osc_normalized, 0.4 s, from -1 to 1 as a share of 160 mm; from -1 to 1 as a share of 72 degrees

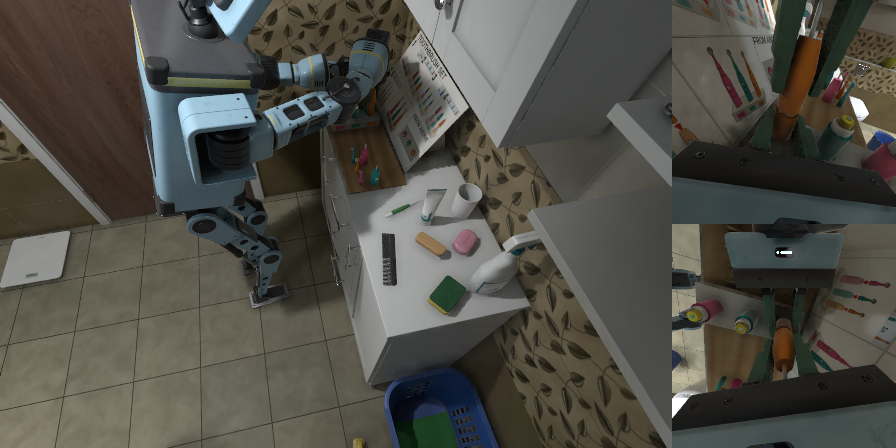R 580 58 119, 2 0 -100, 95 30 2, 26. L 581 59 60, 7 -97 -21, -100 -7 -1, 27. Base. Camera 11 -904 974, 23 50 -84, 92 -39 1

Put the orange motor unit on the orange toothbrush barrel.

[-0.004, 0.004, 0.000, 0.018, 0.002, -0.651, 1.00, 0.000, 0.000, 0.000, 0.000, 0.000, 0.000, 1.00, 0.000, 0.000, 0.000]
